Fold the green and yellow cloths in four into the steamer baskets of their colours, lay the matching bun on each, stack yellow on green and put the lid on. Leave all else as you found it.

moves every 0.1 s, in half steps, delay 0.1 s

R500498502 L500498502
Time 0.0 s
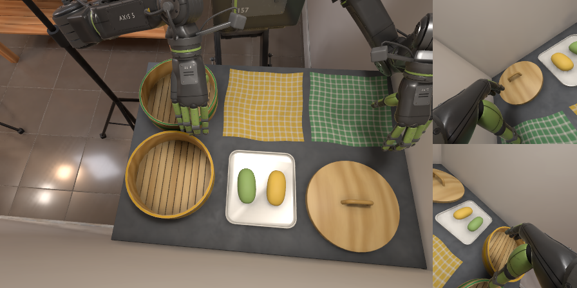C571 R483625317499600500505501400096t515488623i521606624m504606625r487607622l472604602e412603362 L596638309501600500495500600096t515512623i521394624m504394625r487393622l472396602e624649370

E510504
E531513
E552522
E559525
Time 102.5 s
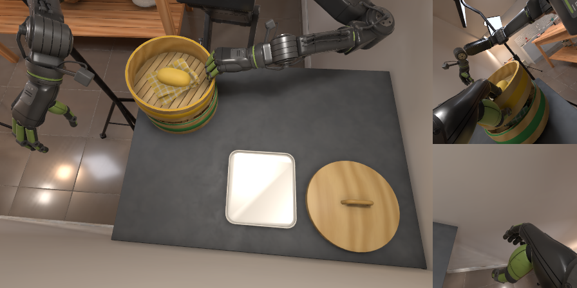C571 R398625301486597480447475419070t515504624i521589625m504589625r488590621l473591609e385599400 L488653361448585498585552494000t517460623i521443624m506449626r488447621l473443609e603636385

L506504502
L510500503
L514498503498500500500m499512493l501501500
L512496503498500498500
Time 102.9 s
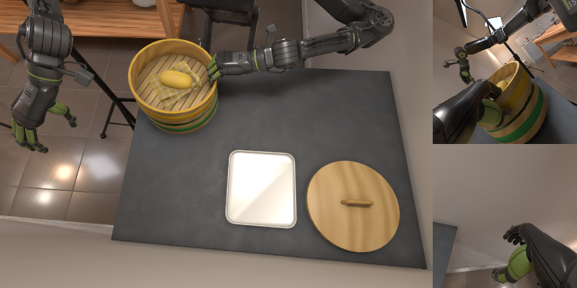C571 R397625301486597480447475419070t515504624i521589625m504589625r488590621l473591609e385599400 L490655361448585498585552495000t517460623i521443624m506449626r488447621l473443609e604637387

L506496502498502498500
L500496502499502494500
L498496502499500492500
L498496504499500490500t495468482m497513492l501502499
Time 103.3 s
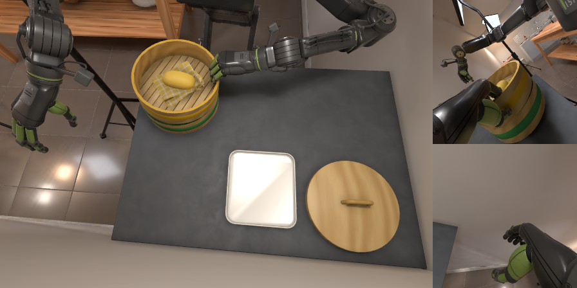C571 R397625301486597480447475419070t515504624i521589625m504589625r488590621l473591609e385599400 L491655361452588498588548493000t517460623i521443624m508449626r488447621l474442609e604635387

L498496504499500490500
L498494502499500494500
L500494502t497468483l502501499
hold
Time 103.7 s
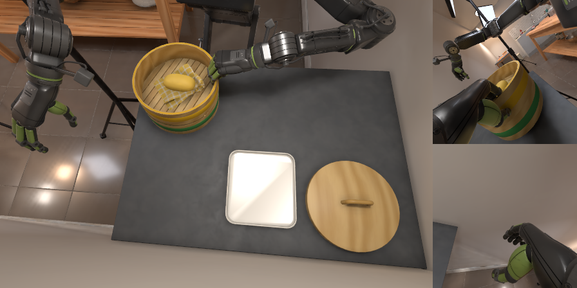C571 R397625301486597480447475419070t515504624i521589625m504589625r488590621l473591609e385599400 L491655361459591498591540494000t515460623i521443624m502449625r488447621l473442609e602634383

hold
Lt497468483m503513492r500504498l500499500
L500498502500500500500t498476489i500514494m503511494r500503499
Lt498491497i500505498m500504498r500501500l500501500
Lt500501500i500499500m498500500r500499500l501500500
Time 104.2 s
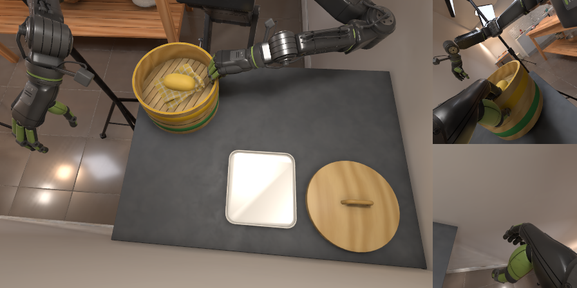C571 R397625301486597480447475419070t515504624i521589625m504589625r488590621l473591609e385599400 L491656361460592498591540494000t515460623i521443624m504449626r488447621l474441608e602634383

Lt499503500i499497500m498497500r500497500l500497500
Lt499504499i500495500m499495499r500495500
L500498502498500500500t499512500i500486500m499485499r500491500l499488501
Li500489501m500488500r500487501l499492501
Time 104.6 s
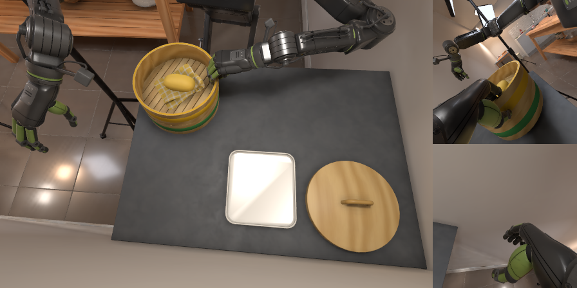C571 R398625301486597480447475419070t515504624i521589625m504589625r488590621l473591609e385599400 L491655361460591498591540494007t515464623i520439625m502446625r488444622l474439608e602634383

Lt500507501i500496501m500491500r500491500l499494500
Li500503500m502496500
Ll499499500
Lm502499500
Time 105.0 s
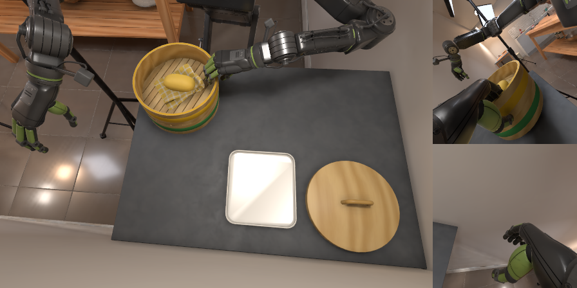C571 R397625301486597480447475419070t515504624i521589625m504589625r488590621l473591609e385599400 L491655361460592497591540493028t515474624i521431625m502433625r487432622l473430609e602634383

hold
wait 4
L500500504
hold
hold
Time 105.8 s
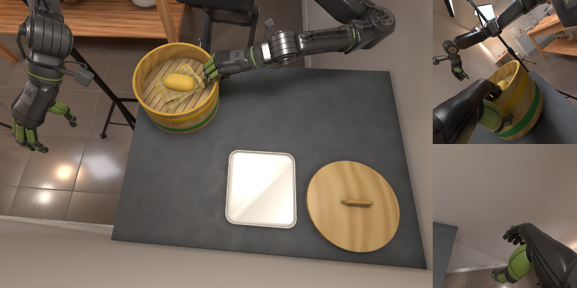C571 R398625301486597480447475419070t515504624i521589625m504589625r488590621l473591609e385599400 L491656361460592497591540493027t515474624i521432625m504432625r487432622l472430609e602634383

hold
L502492502t500506500i500494500m500494500r500494500l500495500
L502484500
L502466500m500496500
L504448500
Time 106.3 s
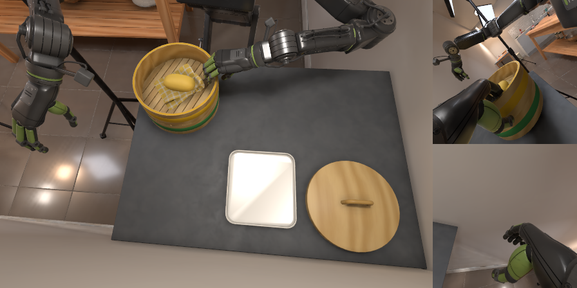C571 R398625301486597480447475419070t515504624i521589625m504589625r488590621l473591609e385599400 L491654361460592497591540493036t515478624i521428625m504428625r487428622l472426609e602633383

L511434493502496500500l500499500
L522432480502490500500e510466501
L543448459504478498500
L563470439504468496500
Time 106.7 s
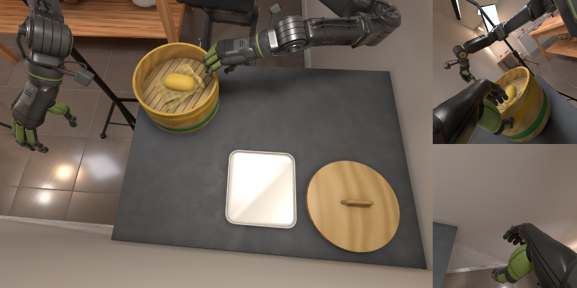C571 R397625301486597480447475419070t515504624i521589625m504589625r488590621l473591609e385599400 L494642359460591497591540497039t515480624i521426625m504427625r487426622l472424609e603628383

L577488422504460496500
L583498413506456497500
L588506411506454495500
L588510411506454495500
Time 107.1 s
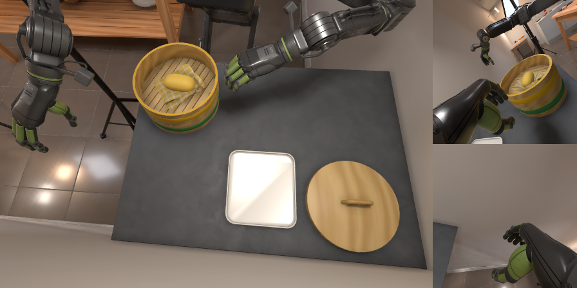C571 R398625301486597479447475419070t515504624i521589625m504589625r488590621l473591609e385599400 L510638343464593490589538524039t515480624i521426625m504427625r487426622l472424609e610623390

L586512411504454494500
L586512411504454494500
L586512411504454494500
L586512411504454494500
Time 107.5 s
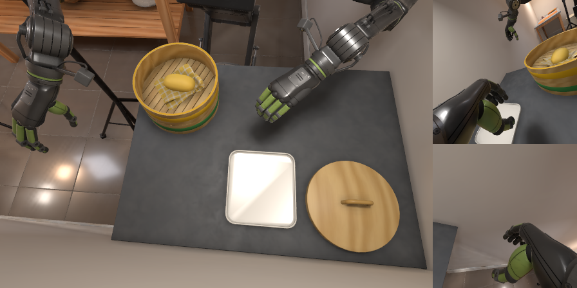C571 R398625301486597480447475419070t515504624i521589625m504589625r488590621l473591609e385599400 L529641323471594483577533555039t515480624i521426625m504427625r487426622l472424609e613622395

L586512409504454494500e493496487
L584512409506452495500
L584510409504454494500
L584510409504454494500
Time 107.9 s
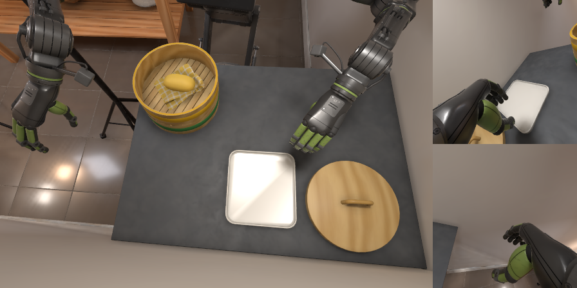C571 R398625301486597480447475419070t515504624i521589625m504589625r488590621l473591609e385599400 L549644303481596480554528579039t515480624i521426625m504427625r487426622l472424609e612621393

L584510409504454494500
L582510408504454494500
L582512408505454492500
L580510410505454492500
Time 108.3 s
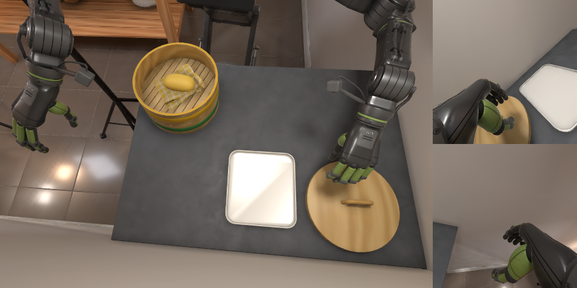C571 R398625301486597480447475419070t515504624i521589625m504589625r488590621l473591609e385599400 L568647283490597480525522594039t515480624i521426625m504427625r487426622l472424609e605622385

L571508422504460494500e441486441
L555504438502468494500
L533500461500480496500
L514498481498490496500
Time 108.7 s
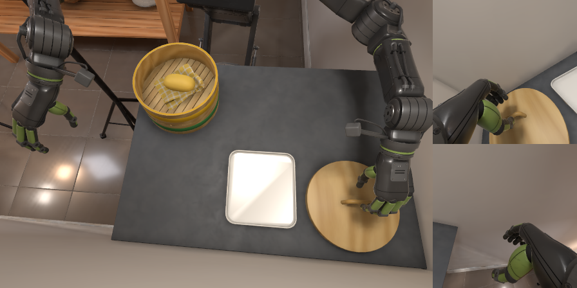C571 R398625300486597480447475419070t515504624i521589625m504589625r488590621l473591609e385599400 L585650266499598483497517598039t515480624i521426625m504427625r487426622l472424609e594620373

L504496494498496498500
hold
hold
hold
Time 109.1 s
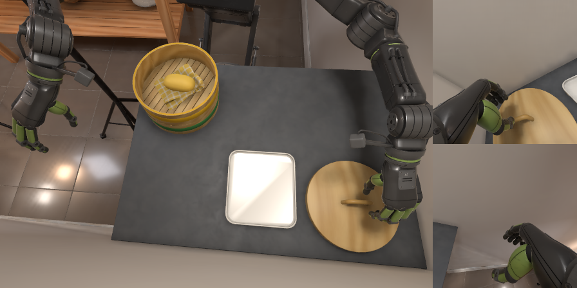C571 R398625301486597480447475419070t515504624i521589625m504589625r488590621l473591609e385599400 L587650263501598482493518598039t515480624i521426625m504427625r487426622l472424609e591620371

hold
hold
L496496504
L496494504
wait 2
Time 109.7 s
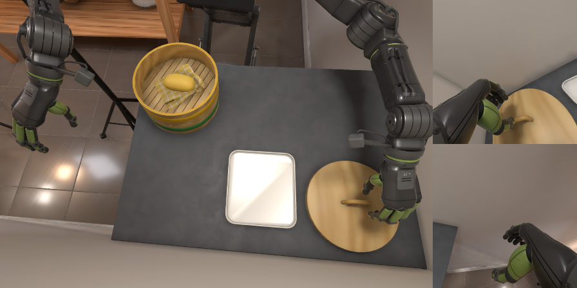C571 R398625301486597480447475419070t515504624i521589625m504589625r488590621l473591609e385599400 L587650263501598482493518598039t515480624i521426625m504427625r487426622l472424609e591620371

hold
L500512504
L502530504500498498500
L506548504
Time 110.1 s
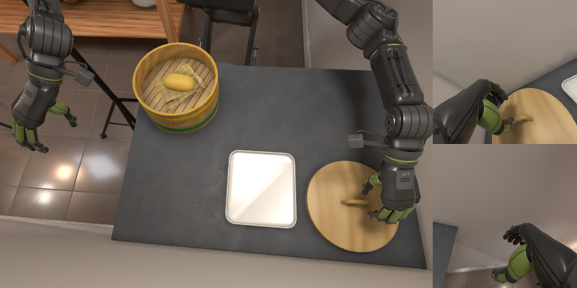C571 R398625301486597480447475419070t515504624i521589625m504589625r488590621l473591609e385599400 L587652263501598482493518598039t515480624i521426625m504427625r487426622l472424609e591620371

L504556504
L504556504
L500546504
L498534504
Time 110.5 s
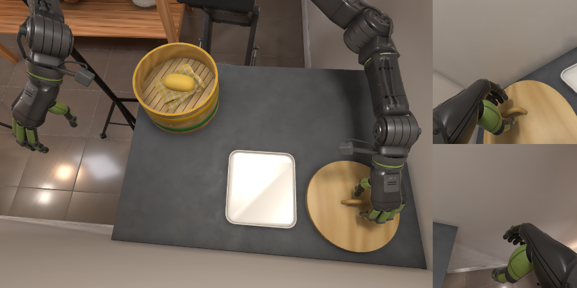C571 R398625301486597480447475419070t515504624i521589625m504589625r488590621l473591609e385599400 L588664264502598483492518598039t515480624i521426625m504427625r487426622l472424609e592625372

L498522504
hold
hold
hold
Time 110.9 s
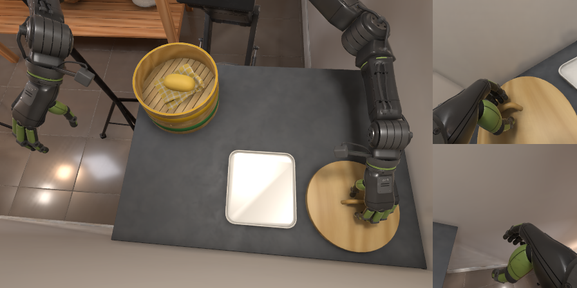C571 R398625301486597480447475419070t515504624i521589625m504589625r488590621l473591609e385599400 L588668264502598483492518598039t515480624i521426625m504427625r487426622l472424609e591628372

Lt500495500i500504500m500505500r500505500l500505500
hold
Lt500495500i500504500m500505500r500505500l500505500
Lt500496500i500504500m500505500r500505500l500505500
Lt500496500i500504500m500505500r500505500l500505500
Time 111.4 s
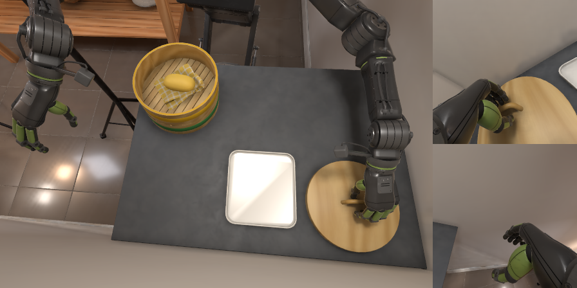C571 R398625301486597480447475419070t515504624i521589625m504589625r488590621l473591609e385599400 L588668264502598483492518598028t515475624i521431625m504432625r487432622l472430609e591627372

Lt500496500i500504500m500505500r500505500l500505500
Lt500496500i500504500m500505500r500505500l500506500
L498498504t500496500i500504500m500505500r500505500l501506500
Lt500496500i500504500m500505500r500505500l501506500
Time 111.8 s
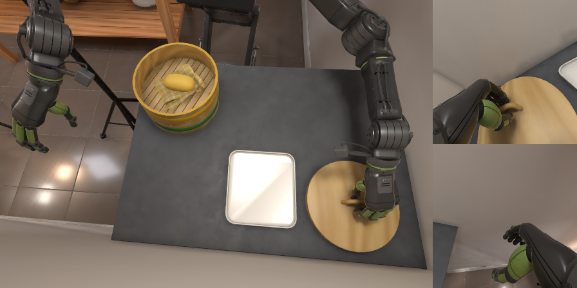C571 R398625301486597480447475419070t515504624i521589625m504589625r488590621l473591609e385599400 L588668264502598483492518598018t515470624i521436625m504439625r487438622l472437609e591627372

Lt500496500i500504500m500505500r500505500l500506500
Lt500496500i500504500m500505500r500505500l500505500
Lt500496500i501504500m500505500r500505500l500505500
Lt500495500i501504500m500505500r500505500l501500500
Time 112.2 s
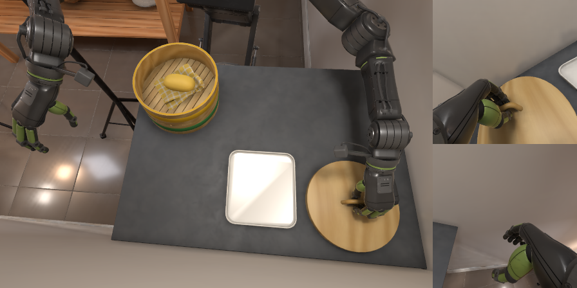C571 R398625301486597480447475419070t515504624i521589625m504589625r488590621l473591609e385599400 L588668264502598482492518598007t515465624i521441625m504445625r487444622l472443610e591628372

Lt500495500i500504500r500504500
Lt499500500i500505500r500501500
Lt500501500i500505500r500500499
Lt500497499i500501500r500502499l500501499
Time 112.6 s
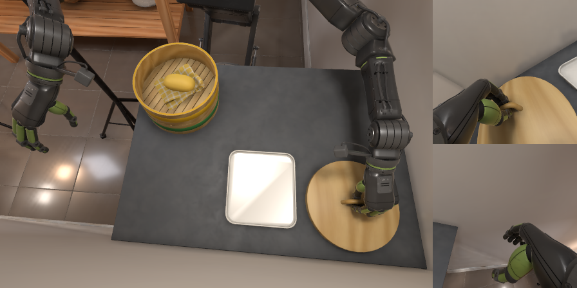C571 R398625301486597480447475419070t515504624i521589625m504589625r488590621l473591609e385599400 L588668264502598483492518598001t515463625i521446625m504449625r487447622l472442610e591628372

Lt501492498i500501499m500501499
Lt501487496i499502498m500503498
Lt501487496i499504498r501502499
Lr501503499
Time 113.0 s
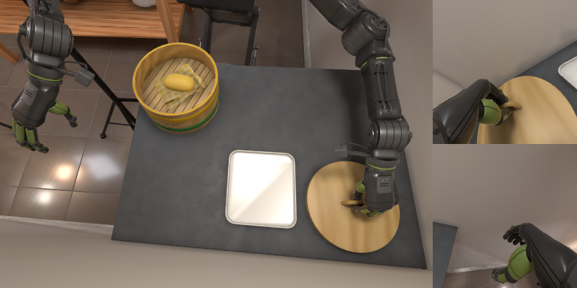C571 R398625301486597480447475419070t515504624i521589625m504589625r488590621l473591609e385599400 L588669264502598483492517598000t515459624i521448624m504451624r487448622l472443609e591628372

Ll501500500
Lt501493498i500503499m500501500r500501499
Lt501495498i500502499
hold
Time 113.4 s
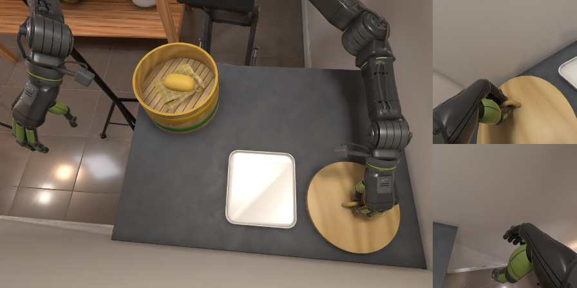C571 R398625301486597480447475419070t515504624i521589625m504589625r488590621l473591609e385599400 L588669264502598483492518598000t515458624i521447625m504451624r488449621l472443609e591628372

hold
Lr500499500
L498492502t501494498
hold
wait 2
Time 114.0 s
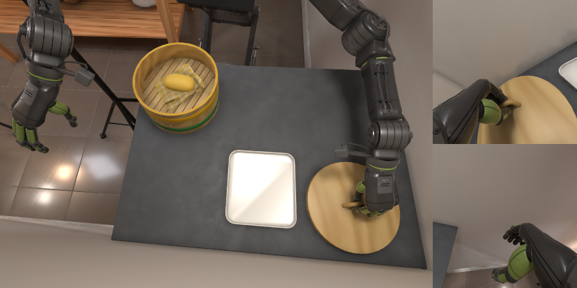C571 R398625301486597480447475419070t515504624i521589625m504589625r488590621l473591609e385599400 L588668264502598483492518598000t515458623i521447624m504451625r488448621l472443609e591628372

L500488504
L500480504
L498470504
L496462506
L489452511500502500500t501492498i500504499
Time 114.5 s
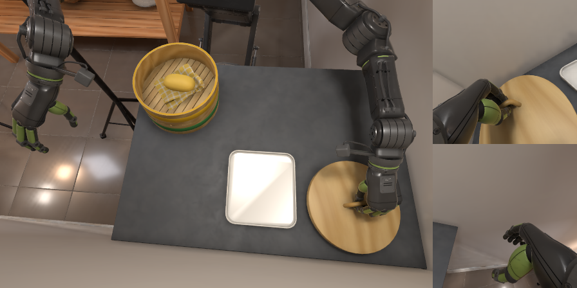C571 R398625300486597480447475419070t515504624i521589625m504589625r488590621l473591609e385599400 L588665264502598482492518598000t515458623i521447624m504451625r488447621l472443609e592626372

L481448516500506500500t501491497m500502499
L470444526500508500500
L459442533500510500500i500505498e519480514
L446440542500514500500e521480516
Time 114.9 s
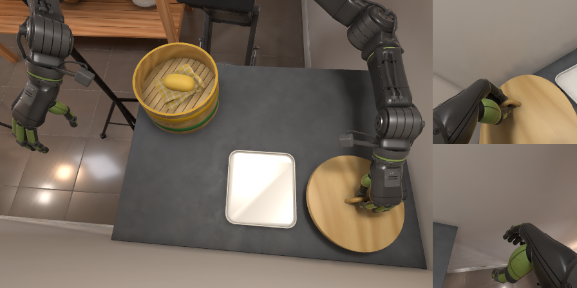C571 R398625300486597480447475419070t515504624i521589625m504589625r488590621l473591609e385599400 L584656266501598483496518598000t515457623i521447625m504451624r488447621l472443609e594623374

L436446549500518500500e521486518
L425452558500522500500e521488518
L416460563500524500500
L412462567500524500500
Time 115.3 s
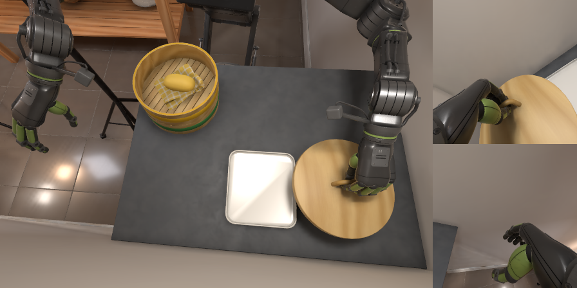C571 R398625301486597480447475419070t515504624i521589625m504589625r488590621l473591609e385599400 L571645276499598482508518598000t515457623i521447625m504451624r488447621l472443609e600620378

L408462571502524502500
L406464570502526502500
L408464571502526500500
L408464571502526500500
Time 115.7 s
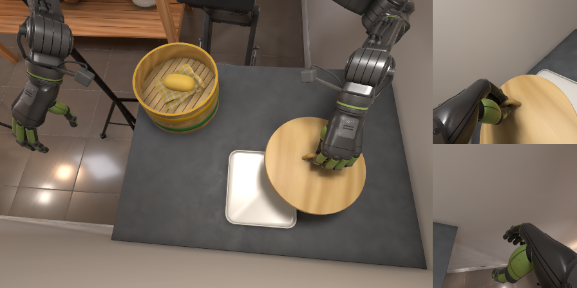C571 R398625301486597480447475419070t515504624i521589625m504589625r488590621l473591609e385599400 L552638290496598482526518595000t515457623i521447625m504451624r488447621l472443609e602619381

L406462570500526502500
L406466568500526502500e483488483
L408468569500526500500e482484480
L408470571502526500500
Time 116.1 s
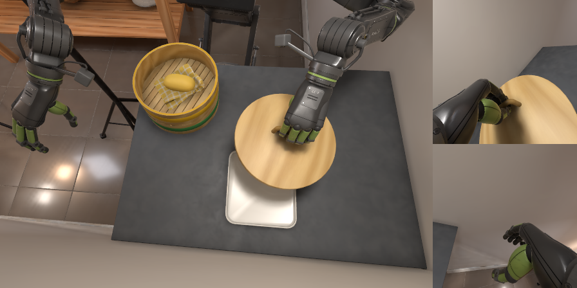C571 R398625301486597480447475419070t515504624i521589625m504589625r488590621l473591609e385599400 L532631305492598483543519588000t515457623i521447625m504451624r488447621l472443609e601617379

L408474571502526500500
L408476569500524500500
L414480565500524500500
L425484558500522500500r500501499
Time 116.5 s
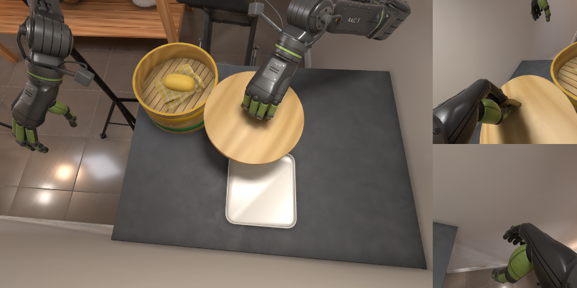C571 R398625301486597480447475419070t515504624i521589625m504589625r488590621l473591609e385599400 L512626319490598485559518579000t515457623i521447625m504451624r488447621l472443609e595615373

L436488551500518500500
L448490542500514502500
L459490533502512502500
L472492524500508500500
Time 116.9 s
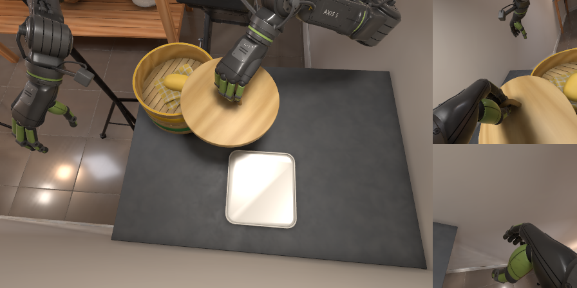C571 R397625301486597480447475419070t515504624i521589625m504589625r488590621l473591609e385599400 L498624330488598486569518570000t515457623i521447625m504451624r487447621l472443609e588614368

L481494516500506500500i499505498
hold
hold
hold
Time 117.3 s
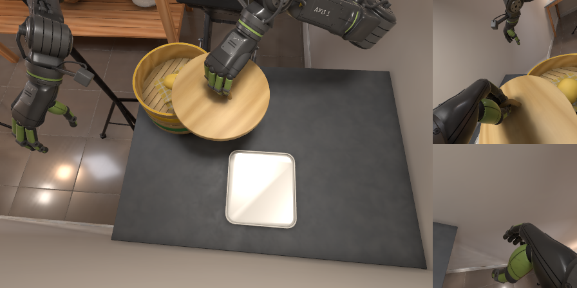C571 R397625301486597480447475419070t515504624i521589625m504589625r488590621l473591609e385599400 L493623333487598487572518567000t515457623i521447625m504451624r487447621l472443609e585614366

hold
Lr501500500
L502500502
hold
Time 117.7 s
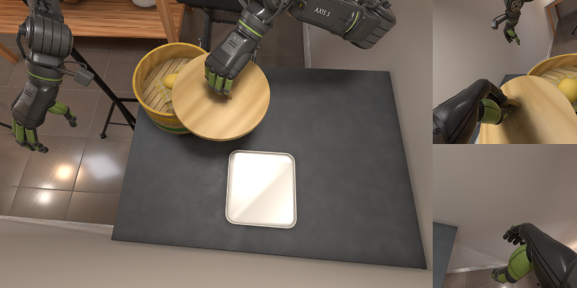C571 R398625301486597480447475419070t515504624i521589625m504589625r488590621l473591609e385599400 L493623333487598488572518567000t515457623i521447625m504451624r488447621l472443609e585614366

L502500502
Lr499500500
hold
hold
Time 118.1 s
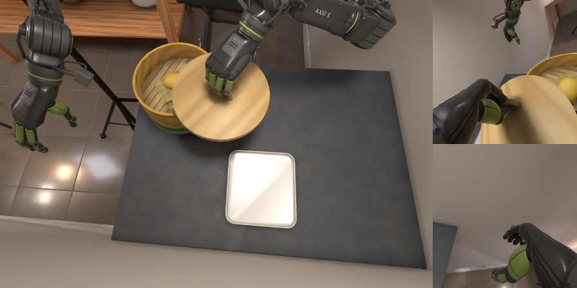C571 R397625301486597480447475419070t515504624i521589625m504589625r488590621l473591609e385599400 L494624333487598488572518567000t515457623i521447625m504451624r488447621l472443609e585614367

L496494506
L489494511e492494495
L478496518e489488493
L468496525500500502500e479492488
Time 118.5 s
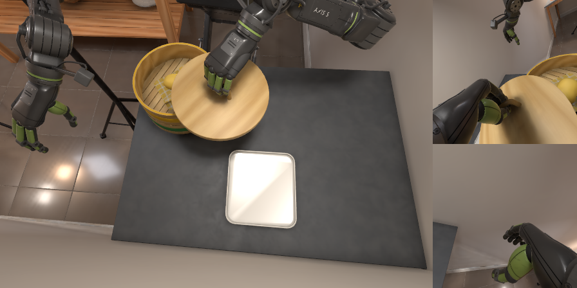C571 R398625301486597480447475419070t515504624i521589625m504589625r488590621l473591609e385599400 L492624333487598488572518567000t515457623i521447625m504451624r487447621l472443609e585614366

L457494533
L447494540502500502500
L436494547502500504500
L429496552
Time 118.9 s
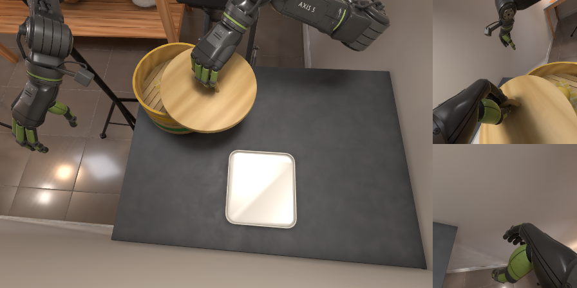C571 R398625301486597480447475419070t515504624i521589625m504589625r488590621l473591609e385599400 L483623340486598488572519567000t515457623i521447625m504451624r487446621l472443609e578612363

L429500552502500504500
L432502551
L442504543502500504500
L453504536
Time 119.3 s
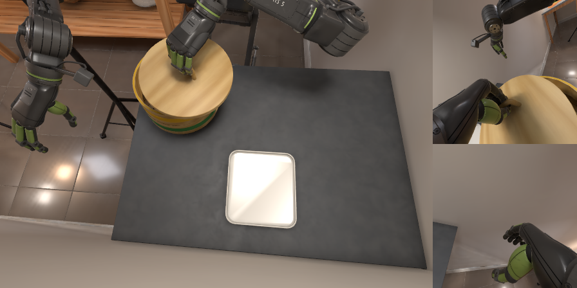C571 R397625301486597480447475419070t515504624i521589625m504589625r488590621l473591609e385599400 L468624350483598489571520567000t515457623i521447625m504451624r487446621l472443609e564610358

L465506529
L476506522500500502500
L487506513
L495506508
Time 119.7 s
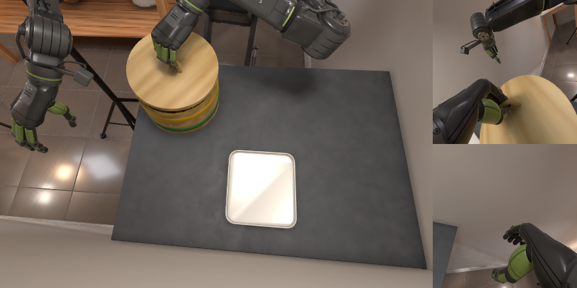C571 R397625301486597480447475419070t515504624i521589625m504589625r488590621l473591609e385599400 L459626356482598490571520567000t515457623i521447625m504451624r487446621l472443609e555610356

L500506504
L502510502
L504510498e508504501
L508504497
